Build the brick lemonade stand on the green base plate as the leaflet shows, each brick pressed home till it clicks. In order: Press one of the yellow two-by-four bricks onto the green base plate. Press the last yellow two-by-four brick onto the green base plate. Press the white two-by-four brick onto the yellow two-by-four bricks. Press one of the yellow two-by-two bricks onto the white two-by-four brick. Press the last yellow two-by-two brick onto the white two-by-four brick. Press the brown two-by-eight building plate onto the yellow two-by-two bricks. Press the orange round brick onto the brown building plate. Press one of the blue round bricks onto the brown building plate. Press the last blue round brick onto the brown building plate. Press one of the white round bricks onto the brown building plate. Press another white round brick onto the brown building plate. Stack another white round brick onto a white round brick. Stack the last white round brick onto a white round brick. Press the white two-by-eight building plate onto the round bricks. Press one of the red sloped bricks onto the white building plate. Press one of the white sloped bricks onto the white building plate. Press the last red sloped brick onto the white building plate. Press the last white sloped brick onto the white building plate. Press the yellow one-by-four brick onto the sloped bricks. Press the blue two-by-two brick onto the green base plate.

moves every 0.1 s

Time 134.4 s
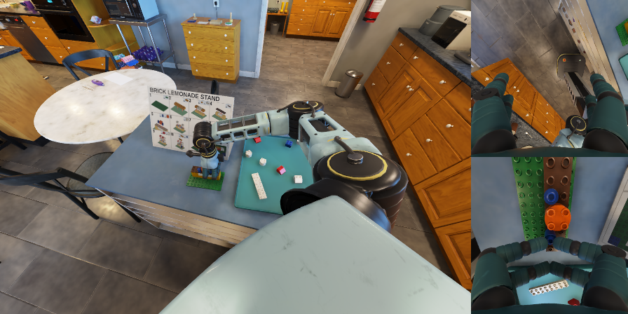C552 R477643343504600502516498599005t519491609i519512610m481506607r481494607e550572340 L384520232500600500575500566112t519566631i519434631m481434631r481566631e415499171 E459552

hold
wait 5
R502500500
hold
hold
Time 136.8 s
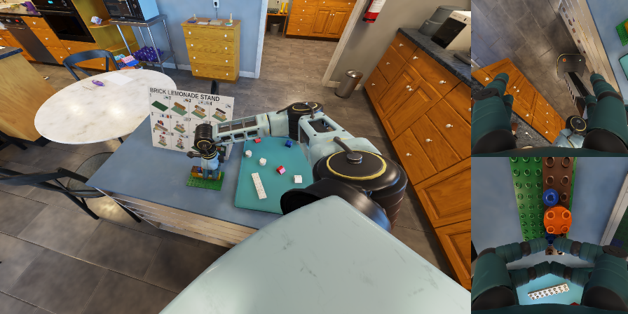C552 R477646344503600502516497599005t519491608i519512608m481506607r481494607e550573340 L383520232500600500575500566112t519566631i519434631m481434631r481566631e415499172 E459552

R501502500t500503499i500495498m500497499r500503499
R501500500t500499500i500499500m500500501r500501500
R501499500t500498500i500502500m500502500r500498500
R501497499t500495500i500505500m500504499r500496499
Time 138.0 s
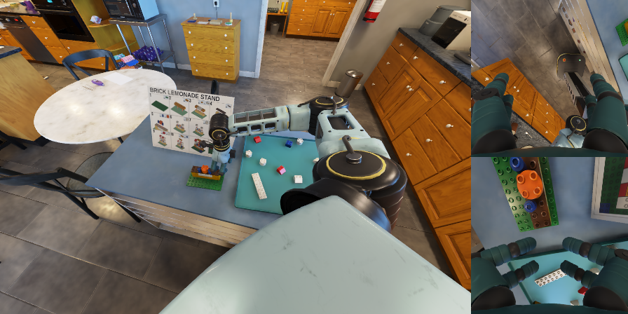C552 R491638347500600500540500592030t519477609i519523609m481523609r481477609e565566338 L384520232500600500575500566112t519566631i519434631m481434631r481566631e415499171 E459552

R567513539500537500500
R562518546500537499500
R553521550500536499500
R543522550500533499500
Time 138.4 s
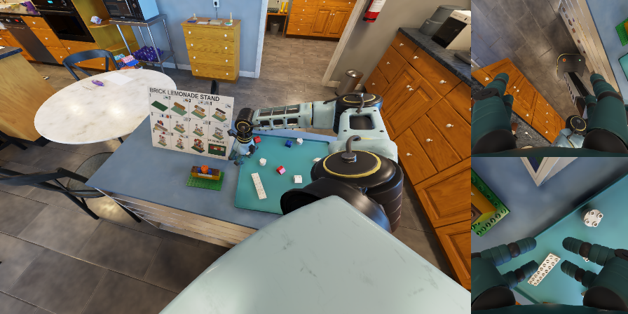C552 R511643361500600499574501567030t519477609i519523609m481523609r481477609e577562333 L383520232500600500575500566112t519566631i519434631m481434631r481566631e415499171 E459552

R532521543501528500500
R521518533501521500500
R512512519501513500500
hold
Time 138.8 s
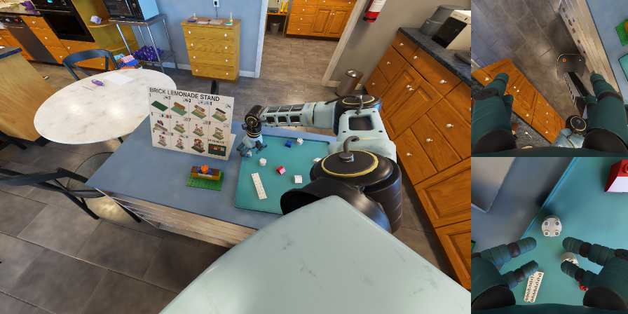C552 R520650373500600499589501545030t519477609i519523609m481523609r481477609e577563332 L383520232500600500575500566112t519566631i519434631m481434631r481566631e415499171 E459552

hold
hold
R500500499
hold
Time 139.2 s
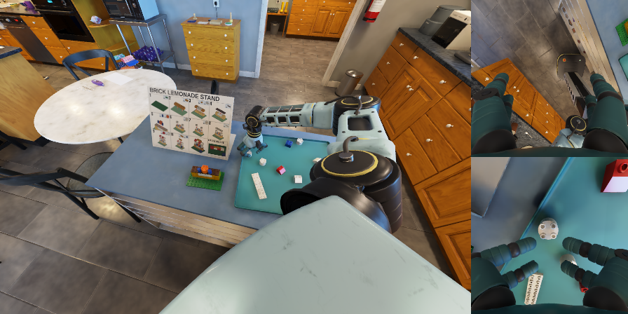C552 R520650374500600500590500543030t519477609i519523609m481523609r481477609e577563333 L383520232500600500575500566112t519566631i519434631m481434631r481566631e415499171 E459552

R499502500
R499505500501498499500
R498509500
R499513499501498499500
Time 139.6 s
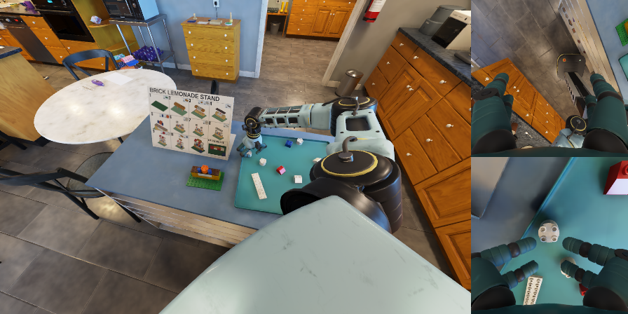C552 R520652374500600500589500545030t519477609i519523609m481523609r481477609e576564333 L383520232500600500575500566112t519566631i519434631m481434631r481566631e415499171 E459552

R499514499
R500514499500499500500
R500510499
hold
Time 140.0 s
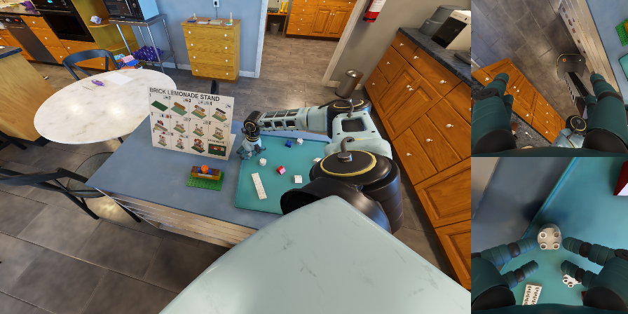C552 R519657374501600500589499546030t519477609i519523609m481523609r481477609e574566333 L383520232500600500575500566112t519566631i519434631m481434631r481566631e415499171 E459552

R500502499
hold
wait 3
R500500499t500505499i500494500m500496500r500505500
Ri500490500
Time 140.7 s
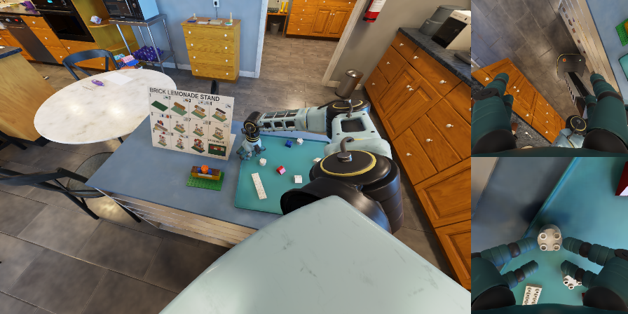C552 R519657374501600500589499546029t519478609i519523609m481523609r481477609e574567333 L383520232500600500575500566112t519566631i519434631m481434631r481566631e415499171 E459552

Rt500505500i500495501m500496501
R501500499t500505500i500495500m500496500r500505500
Rt500501500i500501500m500495500r500505500
Rt500499500m500495500
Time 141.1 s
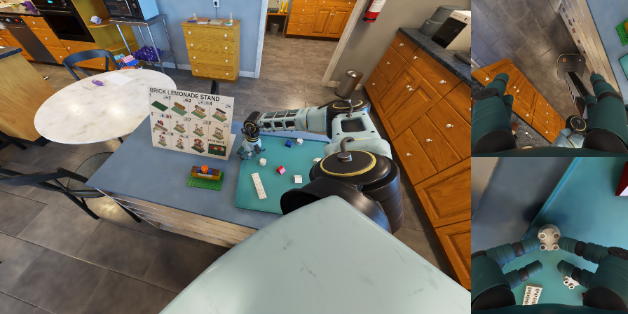C552 R519657374501600500589499546020t519482610i519518610m481518609r481483609e574567334 L383520232500600500575500566112t519566631i519434631m481434631r481566631e415499171 E459552

Rt500502499i500497498m500499499r500501499
Rt500504498i500494497m500497498r500502498
Rt500506497i500491495m500495496r500505496
Ri500490495
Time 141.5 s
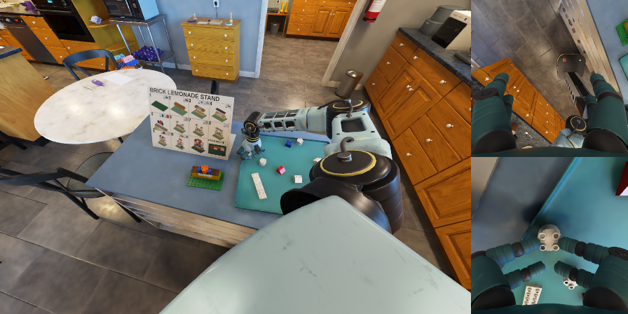C552 R519657374501600500589499546020t519482609i519518609m481513606r481488606e574567334 L383520232500600500575500566112t519566631i519434631m481434631r481566631e415499171 E459552

Rt500507497m500496497r500505497
hold
R500494498500501500500m500499500r500501500
R499483497500503501500
R492470492500511501500
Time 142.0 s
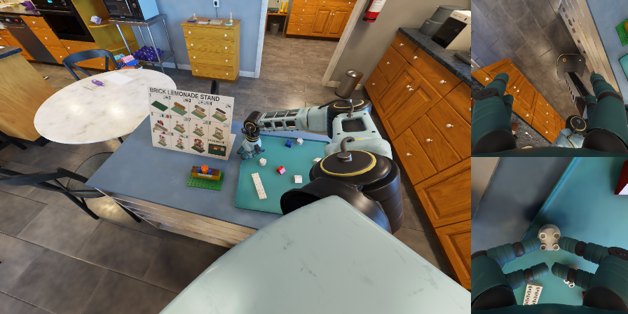C552 R519656373500600500589500545020t519482609i519518610m481510605r481491605e575566333 L383520232500600500575500566112t519566631i519434631m481434631r481566631e415499171 E459552

R483461482500524501500
R473458474500535500500e501488502
R465459469499542500500
R458462468499544500500
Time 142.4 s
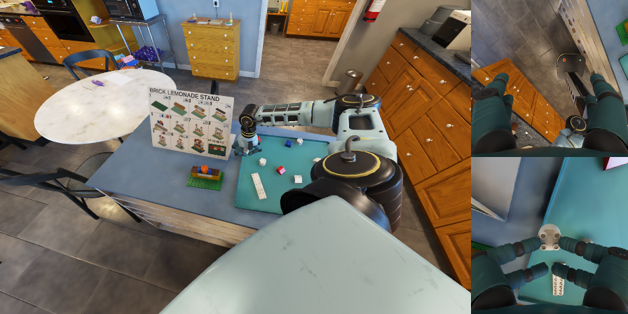C552 R512643367500600501599500514019t519483609i519518610m481510605r481491605e576562333 L383520232500600500575500566112t519566631i519434631m481434631r481566631e415499171 E459552

R454466468499545500500
R452470470499545500500
R450474473500545500500
R448480475500544500500i500489493
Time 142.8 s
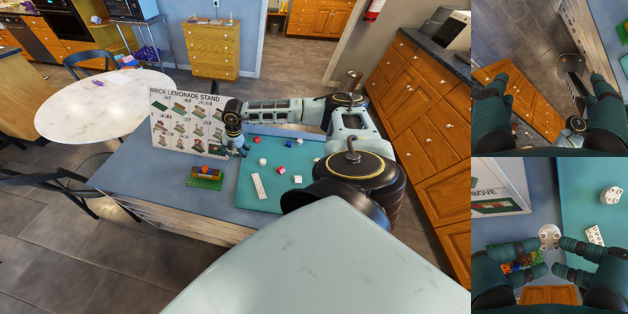C552 R496633357500600500593500464019t519483609i519518610m481510605r481491605e569564337 L383520232500600500575500566112t519566631i519434631m481434631r481566631e415499171 E459552

R447485478500545500500
R446490481499545500500
R445496484499545500500e449512508
R445501487500545500500
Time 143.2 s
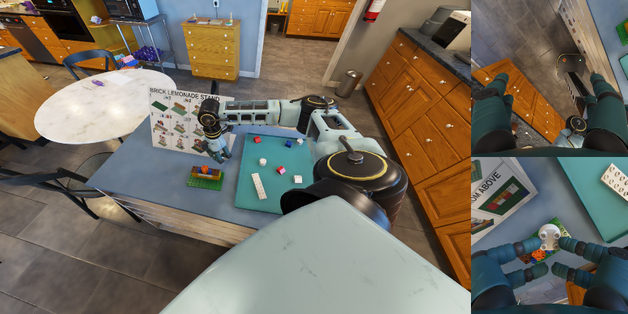C552 R479629351500600500564500423019t519483609i519518610m481510605r481491605e554568340 L384520232500600500575500566112t519566631i519434631m481434631r481566631e415499171 E459552

R445506490500544500500
R446511493501544501500
R448516497501544501500
R455520499501541501500
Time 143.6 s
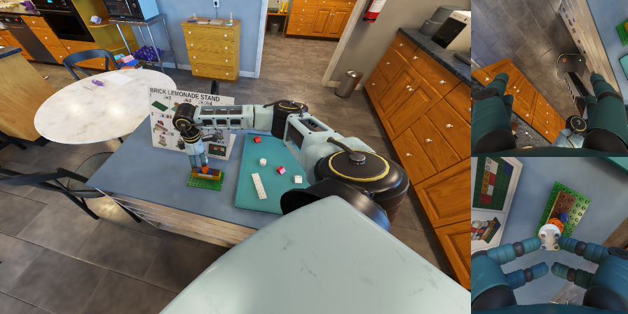C552 R461632349501600500519500402020t519483609i519518610m481510605r481491605e536573340 L384520232500600500575500566112t519566631i519434631m481434631r481566631e415499171 E459552

R464521501501535501500
R477518501501525501500
R488511501501514501500
R497505501
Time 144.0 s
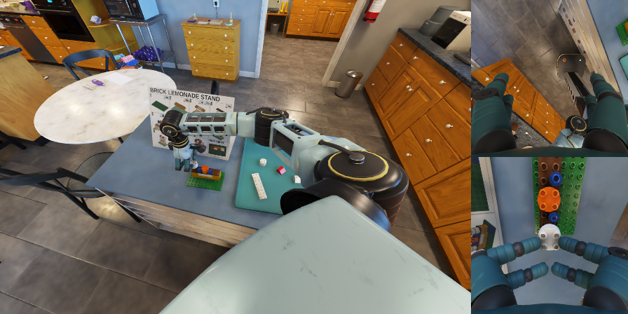C552 R451638349501600500486500401020t519483609i519518610m481510605r481491605e526576337 L384520232500600500575500566112t519566631i519434631m481434631r481566631e416499171 E459552

hold
hold
hold
R501502501499500500500
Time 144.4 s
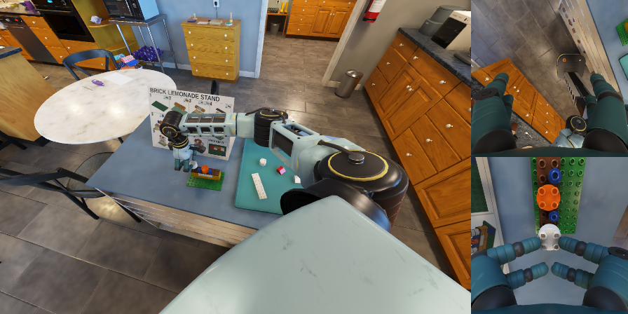C552 R451639349500600500485500401020t519483609i519518610m481510605r481491605e526576337 L384520232500600500575500566112t519566631i519434631m481434631r481566631e415499171 E459552

R501505502498501500500
R501509502
R501511502
R501511500499500500500
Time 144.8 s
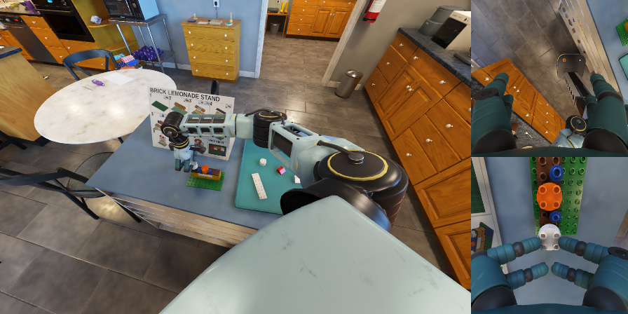C552 R450641350500600498484498401020t519483609i519518610m481510605r481491605e525577336 L384520232500600500575500566112t519566631i519434631m481434631r481566631e416499171 E459552

R501510500
hold
R501503500
hold
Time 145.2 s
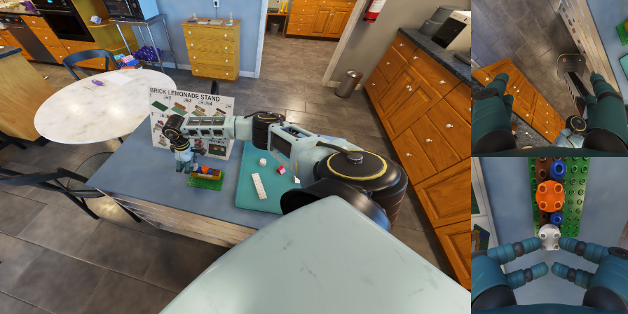C552 R450644350500600498484498401020t519483609i519518610m481510605r481491605e525578336 L384520232500600500575500566112t519566631i519434631m481434631r481566631e416499171 E459552

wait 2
R502499499
R502500498
R502500498500500499500
hold
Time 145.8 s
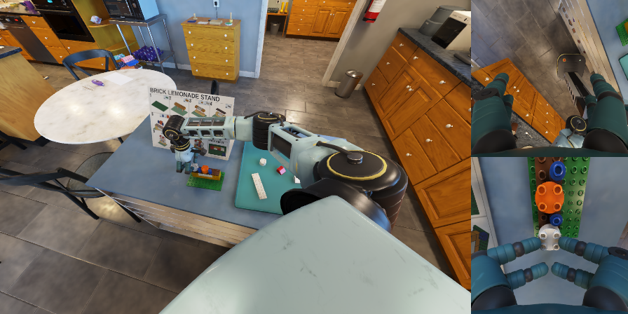C552 R451644350501600498484498401020t519483609i519518610m481510605r481491605e525578336 L384520232500600500575500566112t519566631i519434631m481434631r481566631e415499171 E459552

R501501499
R501503500
R501505500
R502506500
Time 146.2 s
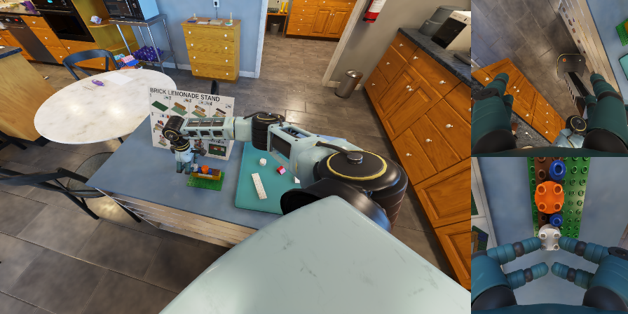C552 R451645350501600498484498401020t519483609i519518610m481510605r481491605e524578336 L384520232500600500575500566112t519566631i519434631m481434631r481566631e415499171 E459552

R502508500
R502510500
R501510500
hold
